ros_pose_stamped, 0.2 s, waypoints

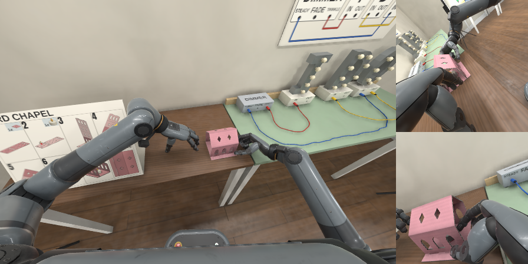R 469 -182 836, 1 88 -48, 100 1 4, 19, tips 17 18 123, 25 64 124, 6 44 69, -13 41 62. L 443 53 874, 1 0 -100, -13 99 -1, 96, tips 17 13 122, 29 -106 123, 6 -107 124, -18 -107 121. Base. Camera 128 -2 1331, 66 -2 -75, -3 -100 0
right_pose: {position: {x: 0.4687, y: -0.1817, z: 0.8361}, orientation: {x: -0.600, y: -0.617, z: -0.370, w: 0.350}}
right_gripper: {position: 0.0191}
right_thumb: {thumb_x: 0.0174, thumb_y: 0.0184, thumb_z: 0.1231}
right_index: {index_x: 0.0250, index_y: 0.0636, index_z: 0.1237}
right_middle: {middle_x: 0.0056, middle_y: 0.0445, middle_z: 0.0689}
right_ring: {ring_x: -0.0132, ring_y: 0.0407, ring_z: 0.0619}
left_pose: {position: {x: 0.4428, y: 0.0534, z: 0.8736}, orientation: {x: -0.066, y: 0.998, z: -0.003, w: 0.004}}
left_gripper: {position: 0.0960}
left_thumb: {thumb_x: 0.0168, thumb_y: 0.0130, thumb_z: 0.1218}
left_index: {index_x: 0.0291, index_y: -0.1060, index_z: 0.1235}
left_middle: {middle_x: 0.0056, middle_y: -0.1068, middle_z: 0.1243}
left_ring: {ring_x: -0.0180, ring_y: -0.1075, ring_z: 0.1210}
base: {forward: 0.0000, left: 0.0000, turn_left: 0.000}

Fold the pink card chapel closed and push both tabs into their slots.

right_pose: {position: {x: 0.4682, y: -0.1979, z: 0.8397}, orientation: {x: -0.600, y: -0.618, z: -0.370, w: 0.350}}
right_gripper: {position: 0.0184}
right_thumb: {thumb_x: 0.0164, thumb_y: 0.0216, thumb_z: 0.1231}
right_index: {index_x: 0.0248, index_y: 0.0676, index_z: 0.1242}
right_middle: {middle_x: 0.0056, middle_y: 0.0439, middle_z: 0.0739}
right_ring: {ring_x: -0.0134, ring_y: 0.0399, ring_z: 0.0650}
left_pose: {position: {x: 0.4371, y: 0.0605, z: 0.8897}, orientation: {x: -0.066, y: 0.998, z: -0.002, w: 0.003}}
left_thumb: {thumb_x: 0.0169, thumb_y: 0.0126, thumb_z: 0.1220}
left_middle: {middle_x: 0.0056, middle_y: -0.1066, middle_z: 0.1243}
left_ring: {ring_x: -0.0181, ring_y: -0.1068, ring_z: 0.1209}
